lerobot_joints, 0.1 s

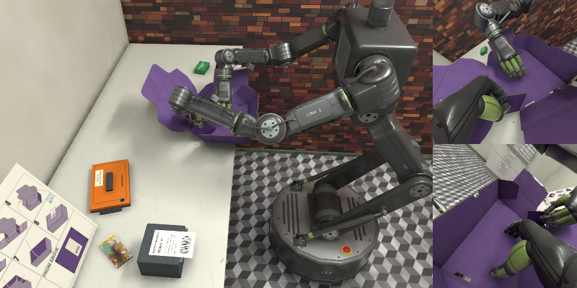R joints 44 20 -41 82 72 -83 -54, 488 -50 816, 1 1 -100, -3 100 1, 89, tips 16 -5 124, 21 98 126, 4 100 124, -12 99 122, -28 99 105. L joints 64 15 -39 49 79 -93 -64, 567 107 877, -14 0 -99, -2 100 0, 0, tips 16 -43 122, 19 -55 124, 4 -54 125, -12 -53 122, -28 -54 109. Torso joints 394. Base. Camera 379 1098 1711, 10 -73 -68, -99 -11 -2
{"right_j1.pos": 44.3, "right_j2.pos": 19.5, "right_j3.pos": -40.9, "right_j4.pos": 81.6, "right_j5.pos": 71.6, "right_j6.pos": -82.9, "right_j7.pos": -53.9, "right_grip.pos": 92, "right_thumb_x.pos": 15.8, "right_thumb_y.pos": -4.7, "right_thumb_z.pos": 124.2, "right_index_x.pos": 21.1, "right_index_y.pos": 97.7, "right_index_z.pos": 125.7, "right_middle_x.pos": 3.9, "right_middle_y.pos": 100.2, "right_middle_z.pos": 124.3, "right_ring_x.pos": -12.1, "right_ring_y.pos": 99.1, "right_ring_z.pos": 121.8, "right_little_x.pos": -27.5, "right_little_y.pos": 98.7, "right_little_z.pos": 105.3, "left_j1.pos": 63.6, "left_j2.pos": 14.5, "left_j3.pos": -39.2, "left_j4.pos": 49.1, "left_j5.pos": 78.7, "left_j6.pos": -93.4, "left_j7.pos": -63.5, "left_grip.pos": 0, "left_thumb_x.pos": 15.7, "left_thumb_y.pos": -42.7, "left_thumb_z.pos": 121.8, "left_index_x.pos": 18.7, "left_index_y.pos": -55.2, "left_index_z.pos": 124.2, "left_middle_x.pos": 4.5, "left_middle_y.pos": -54.1, "left_middle_z.pos": 124.6, "left_ring_x.pos": -12.4, "left_ring_y.pos": -52.6, "left_ring_z.pos": 122.1, "left_little_x.pos": -27.8, "left_little_y.pos": -53.5, "left_little_z.pos": 109.5, "t1.pos": 394.3, "forward.pos": 0.0, "left.pos": 0.0, "turn_left.pos": 0.0}

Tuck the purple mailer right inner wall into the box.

{"right_j1.pos": 43.6, "right_j2.pos": 19.5, "right_j3.pos": -41.2, "right_j4.pos": 80.4, "right_j5.pos": 71.4, "right_j6.pos": -82.4, "right_j7.pos": -55.1, "right_grip.pos": 91, "right_thumb_x.pos": 15.1, "right_thumb_y.pos": -3.7, "right_thumb_z.pos": 124.5, "right_index_x.pos": 21.0, "right_index_y.pos": 97.8, "right_index_z.pos": 125.7, "right_middle_x.pos": 4.2, "right_middle_y.pos": 99.9, "right_middle_z.pos": 125.4, "right_ring_x.pos": -12.2, "right_ring_y.pos": 98.9, "right_ring_z.pos": 121.8, "right_little_x.pos": -27.2, "right_little_y.pos": 99.2, "right_little_z.pos": 105.1, "left_j1.pos": 63.9, "left_j2.pos": 14.2, "left_j3.pos": -39.4, "left_j4.pos": 48.4, "left_j5.pos": 78.6, "left_j6.pos": -93.5, "left_j7.pos": -63.6, "left_grip.pos": 0, "left_thumb_x.pos": 18.0, "left_thumb_y.pos": -64.1, "left_thumb_z.pos": 111.4, "left_index_x.pos": 19.4, "left_index_y.pos": -40.5, "left_index_z.pos": 117.7, "left_middle_x.pos": 4.8, "left_middle_y.pos": -46.3, "left_middle_z.pos": 120.9, "left_ring_x.pos": -11.5, "left_ring_y.pos": -48.7, "left_ring_z.pos": 120.1, "left_little_x.pos": -27.7, "left_little_y.pos": -53.6, "left_little_z.pos": 109.5, "t1.pos": 393.9, "forward.pos": 0.0, "left.pos": -0.1, "turn_left.pos": 0.0}
